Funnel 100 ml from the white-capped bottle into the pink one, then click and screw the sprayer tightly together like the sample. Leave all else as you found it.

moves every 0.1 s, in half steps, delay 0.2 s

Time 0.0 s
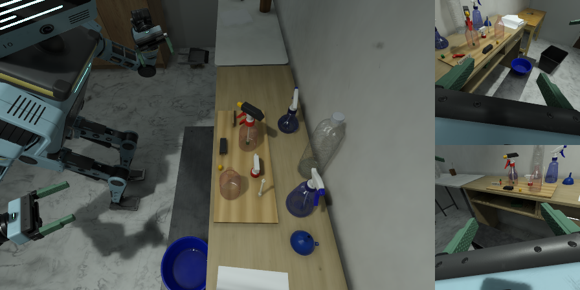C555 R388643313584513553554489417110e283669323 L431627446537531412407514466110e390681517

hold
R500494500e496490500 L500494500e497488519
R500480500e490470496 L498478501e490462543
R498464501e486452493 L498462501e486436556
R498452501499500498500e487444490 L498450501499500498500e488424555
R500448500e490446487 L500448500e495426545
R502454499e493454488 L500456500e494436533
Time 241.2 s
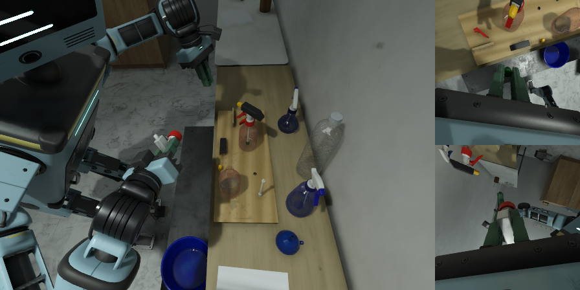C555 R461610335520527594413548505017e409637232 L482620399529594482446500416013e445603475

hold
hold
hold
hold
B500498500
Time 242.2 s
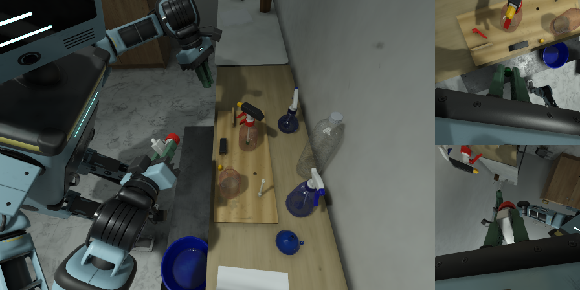C555 R460611332520526594413549505017e408638229 L482620397528594481446500416013e445603472

B500469500
B500471501
B500475501
B499481500
B500490500
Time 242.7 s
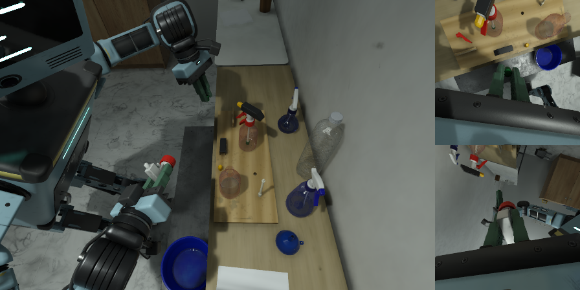C555 R459611316520526594413549505017e407638213 L481620380528594482446500416013e444603457

hold
hold
hold
hold
hold
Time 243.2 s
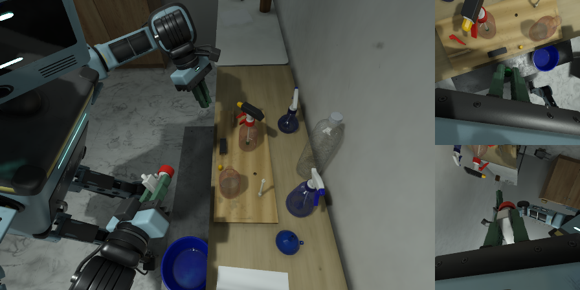C555 R459611311520526594413549505017e407638208 L481620376528594482447500415013e444603451

hold
hold
hold
hold
hold
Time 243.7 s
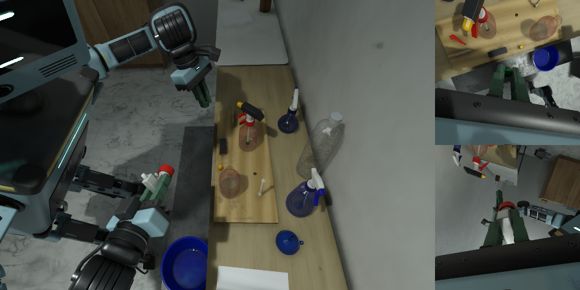C555 R459611311520526594413549505017e407638208 L480620376528594482447500415013e443603452

hold
hold
hold
hold
hold
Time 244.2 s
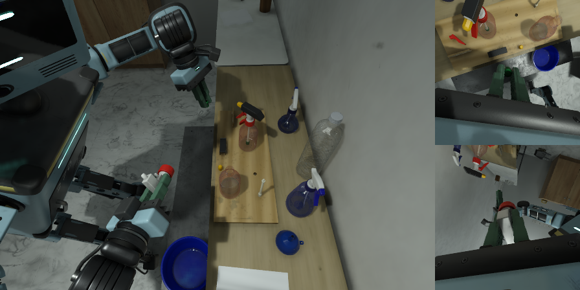C555 R459611311520526594413549505017e407638208 L480620375529594482447500416013e444603451

hold
hold
hold
hold
hold
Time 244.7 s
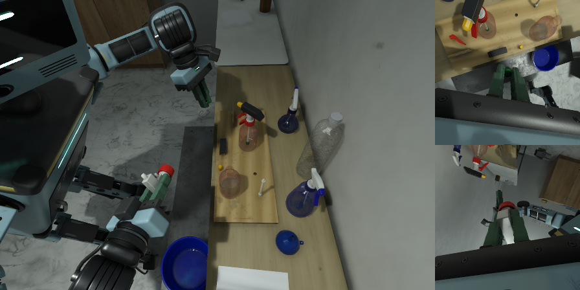C555 R459611311520526594413549505017e407638208 L480620375529594482447500416013e444603451

hold
hold
hold
hold
hold
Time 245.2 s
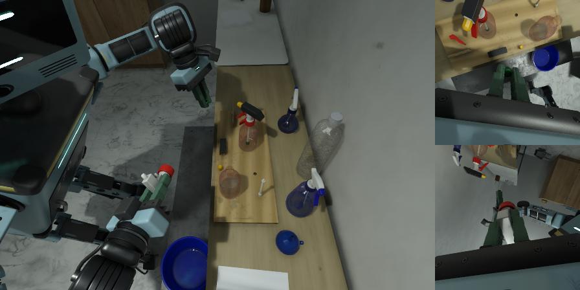C555 R459611311520526594413549505017e407638208 L480620375529594482447500416013e444603451

hold
hold
hold
hold
hold
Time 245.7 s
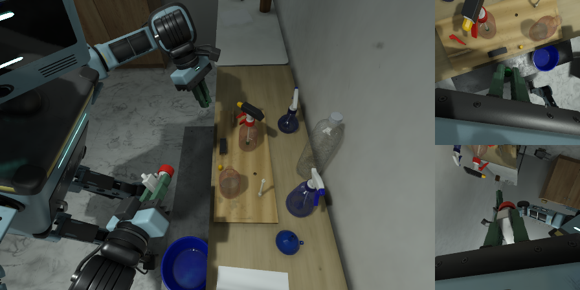C555 R459611311520526594413549505017e407638208 L480620375529594482447500416013e444603451

hold
hold
hold
hold
hold
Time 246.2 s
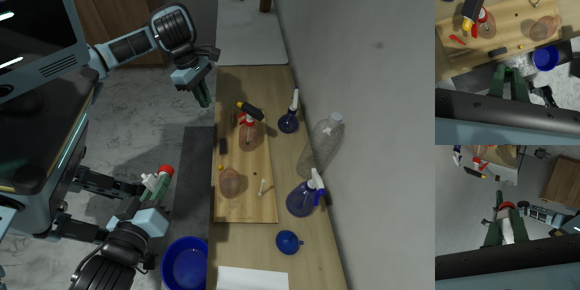C555 R459611311520526594413549505017e407638208 L480620375529594482447500416013e443603451

hold
hold
hold
hold
hold
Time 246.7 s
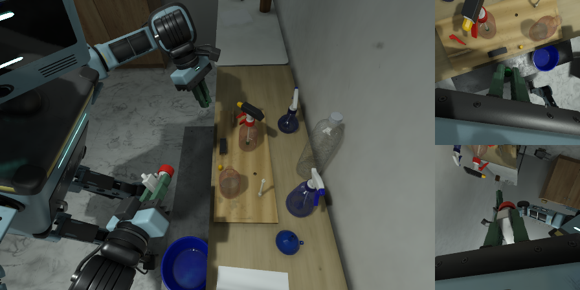C555 R459611311520526594413549505017e407638208 L480620375529594482447500416013e443603451

hold
hold
hold
hold
hold
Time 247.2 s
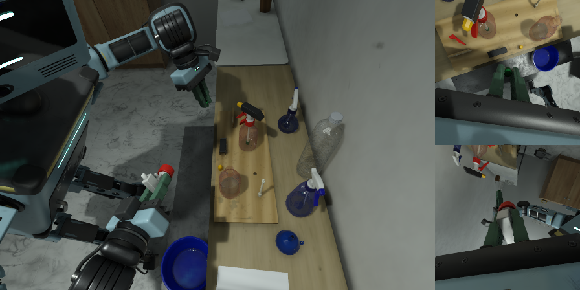C555 R459611311520526594413549505017e407638208 L480620375529594482447500416013e444603451

hold
R505502507506496500500 L504504494
R512506514514490498500 L512508486500502500500
R521512524527482497500 L524514475501504502500
R525516529533478497500 L534520462501504502500
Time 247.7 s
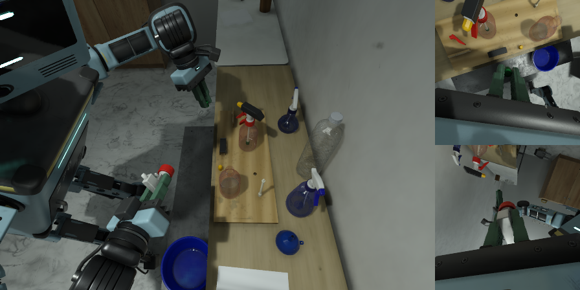C555 R459611311519525595413549505017e407639208 L481620375529594482447500416013e444603451

R523514525529482497500 L547530446503506503500
R516510517521488498500 L555534434503508503500
R508504508 L561538427503508503500
L563540426503508501500
R500500500500500500500 L564540426503508501500
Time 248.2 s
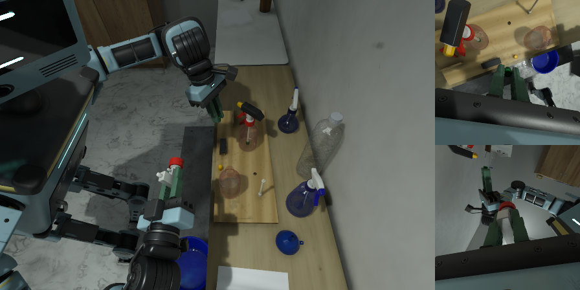C555 R465614317504501600414551503017e411655222 L491627363525595482442500418013e451605439

L566540423503508501500
R500500500 L566540423501508502500
L564540426501508502500
L558536435503508501500
L549528445503506501500
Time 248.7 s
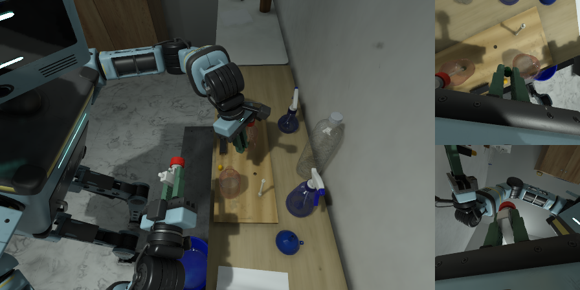C555 R465614318503500600414550503017e411655222 L507637343521596483436500423013e458607416

L534520462501504502500
L521512476500504500500
L511504489
L503500497
hold
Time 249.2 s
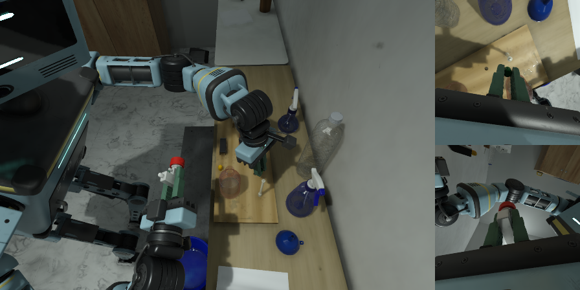C555 R465614318503500600414550503017e411655222 L518645330518597484432500427013e460607397

hold
hold
hold
hold
hold
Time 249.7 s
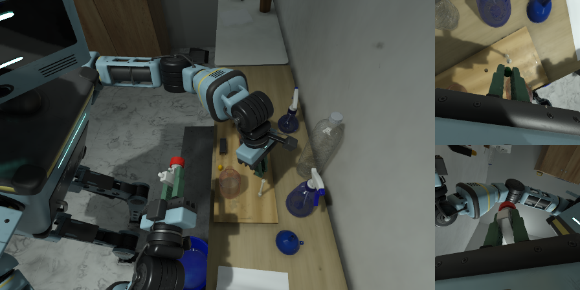C555 R465614318503500600414550503017e411655222 L519645329518597483432500427013e459607396

hold
hold
hold
L501502497
L503504497
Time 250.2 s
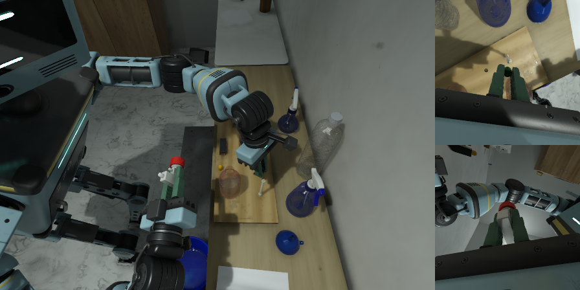C555 R465614318503500600414550503017e411655222 L519645330518597483432500427013e459607396

L506506493501498497500
L507510491
L506514489501500497500
L504516490499500498500
L504516494499500498500
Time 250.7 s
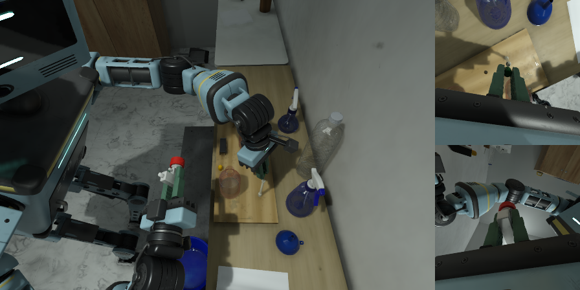C555 R465614318503500600414550503017e411655222 L520646328519597484433501426013e459607395

L502516499
L500514500
L500512500
L500508500
L500506500
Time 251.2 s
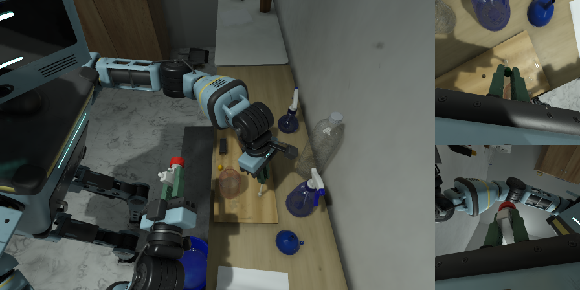C555 R465614318503500600414550503017e411655222 L520650327520597484433502426013e459609394

hold
hold
hold
L501510502
L501512502
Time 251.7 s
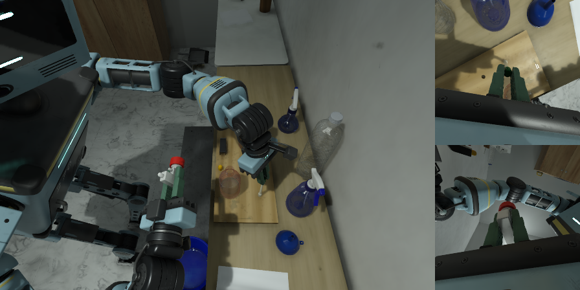C555 R465614318503500600414550503017e411655222 L520651327521596484433502426013e459609394

L501514502
L500516500
hold
hold
hold
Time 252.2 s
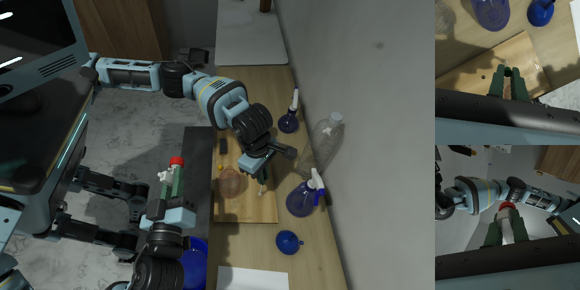C555 R465614318503500600414550503017e411655222 L520651327521596483432502426013e459610394

hold
hold
hold
hold
hold
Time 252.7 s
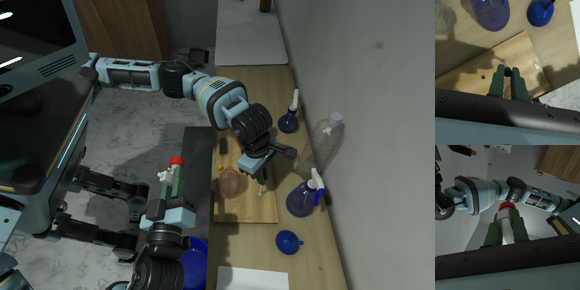C555 R465614318503500600414550503017e411655222 L520651327521596483432502426013e459610394

L503500501
L501478502
L495444504496502500500
L485416506486504497500
L470406517474508495500
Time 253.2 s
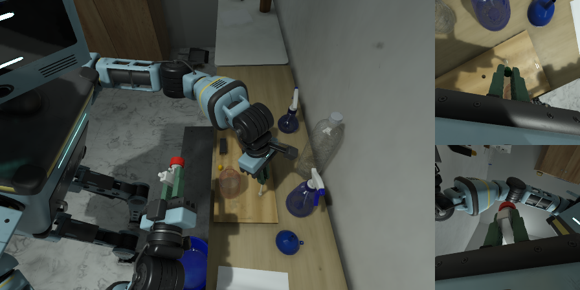C555 R465614318503500600414550503017e411655222 L521649327520597484433502426013e459609393

L456406525464510496500
L448414530456512494500
L444422532452516494500
L440438533449516491500
L435454538446516490500
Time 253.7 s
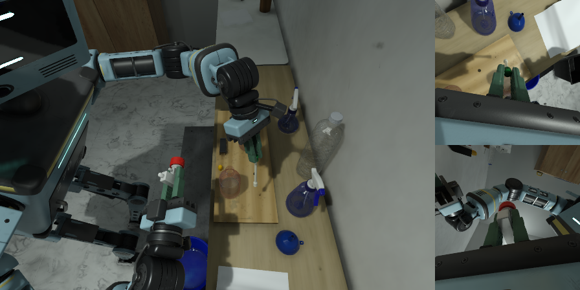C555 R465614318503500600414550503017e411655222 L512626332522588458427487433013e459607414

L431470542443516489500
L429482542442516490500
L427488543442518490500
L426488546441518488500
L424494547440516486500
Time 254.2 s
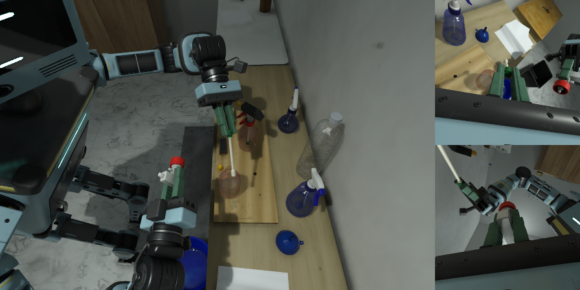C555 R465614318503500600414550503017e411655222 L494614342520555419417466456013e447625442

L425502548441516488500e392594549
L426510550441514488500e387582540
L429516549443512487500e389576524
L444518527452510489500e415572498
L462514503466506492500e449562476
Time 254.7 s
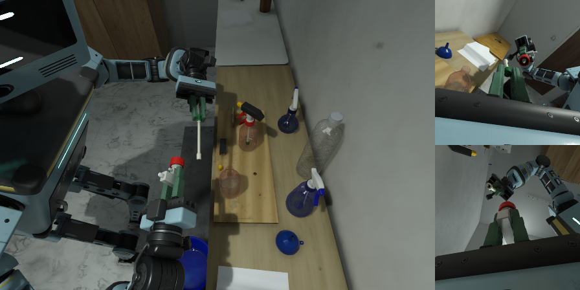C555 R465614318503500600414550503017e411655222 L474613355510503401409461490013e421649458

L482508483483502496500e482538473
L493504479
L499500487
L500500496
hold
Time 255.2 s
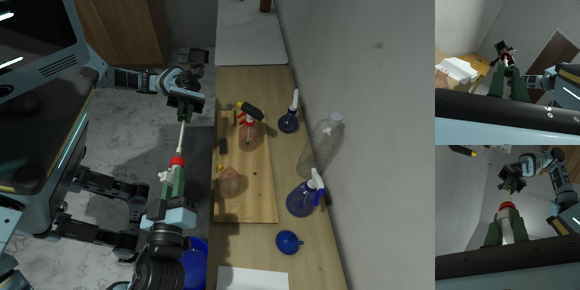C555 R465614318503500600414550503017e411655222 L465616357505477403406465504013e409661455

hold
hold
hold
hold
hold
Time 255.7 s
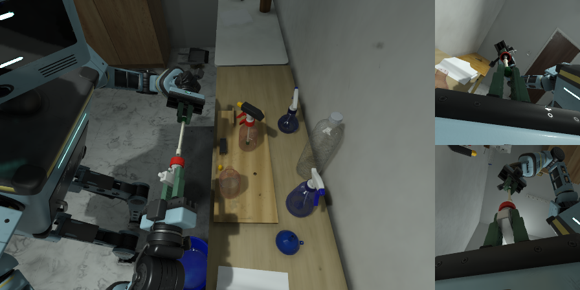C555 R465614318503500600414550503017e411655222 L465616356505477403406465504013e409661455

hold
hold
hold
hold
hold
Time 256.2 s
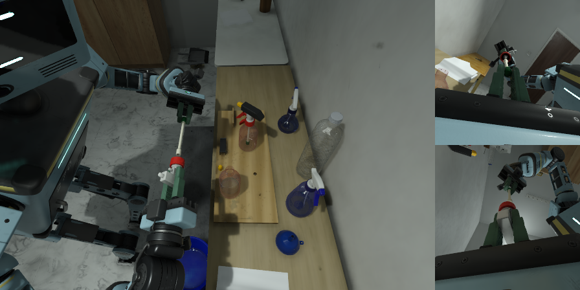C555 R465614318503500600414550503017e411655222 L465616356505477403406465504013e409661455

hold
hold
hold
hold
hold
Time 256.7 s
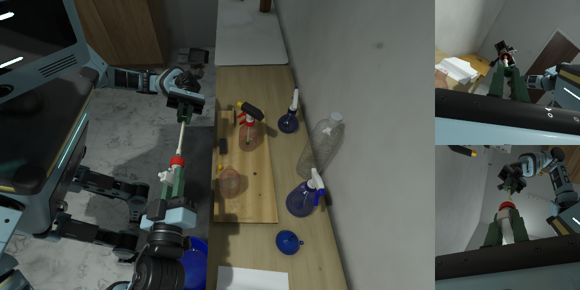C555 R465614318503500600414550503017e411655222 L465616356505477403406465504013e409661455

hold
hold
hold
hold
hold
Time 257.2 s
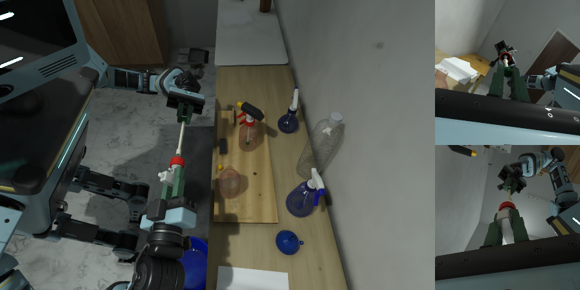C555 R465614318503500600414550503017e411655222 L465616356505477403406465504013e409661455

L503498497
L505494496
L505492496
L505492496498502501500
hold
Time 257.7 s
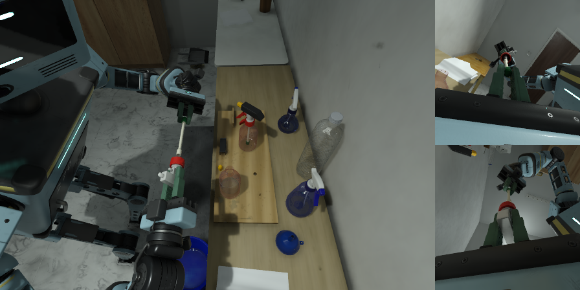C555 R465614318503500600414550503017e411655222 L466615355505477403406465504013e410661454

L501498497500500500500
hold
hold
hold
hold
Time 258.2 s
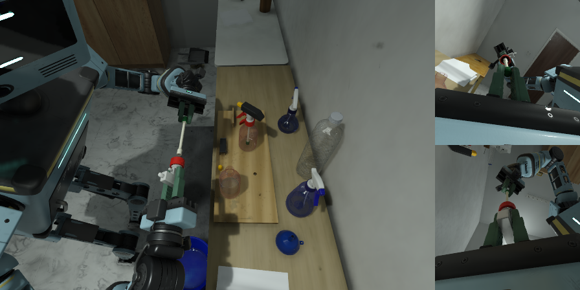C555 R465614318503500600414550503017e411655222 L466614355504477403406465504013e411660454

hold
hold
hold
hold
hold
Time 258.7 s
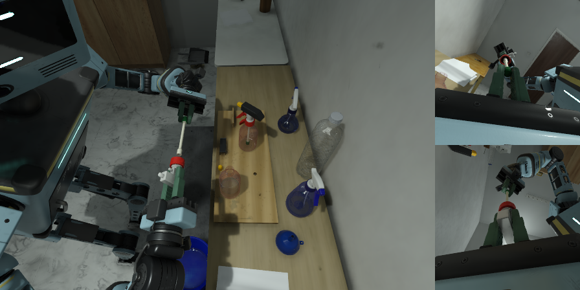C555 R465614318503500600414550503017e411655222 L466614355504477403406465504013e411660454

hold
hold
hold
L499502498
L498502496
